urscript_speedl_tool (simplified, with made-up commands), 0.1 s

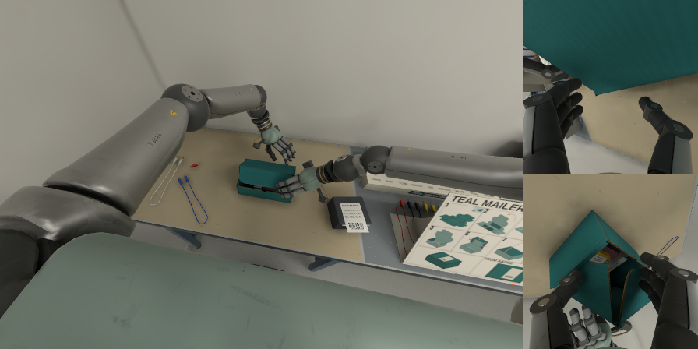R 106 588 350, -60 76 23, -66 -32 -68, 85, tips 0 -52 145, 23 51 147, 0 50 146, -23 51 147. L 85 597 487, 47 78 -43, -57 63 53, 85, tips 0 52 145, 23 -50 147, 0 -51 147, -23 -50 146. Base. Head 11 56. Camera 702, 0 83 56, 100 0 0

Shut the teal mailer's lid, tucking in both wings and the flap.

right: speedl(in_tool([0.019, 0.013, -0.008, 0.29, -0.21, 0.45]), a=5)
right: rq_move(86)
right: set_thumb([0.000, 0.000, 0.000])
right: set_index([0.000, 0.000, 0.000])
right: set_middle([0.000, 0.000, 0.000])
right: set_ring([0.000, 0.000, 0.000])
left: speedl(in_tool([0.013, -0.004, 0.007, -0.03, -0.04, -0.04]), a=5)
left: rq_move(82)
left: set_thumb([0.000, 0.000, 0.000])
left: set_index([0.000, 0.000, 0.000])
left: set_middle([0.000, 0.000, 0.000])
left: set_ring([0.000, 0.000, 0.000])
set_base([0.000, 0.000, 0.00])
set_head([0.00, 0.00])
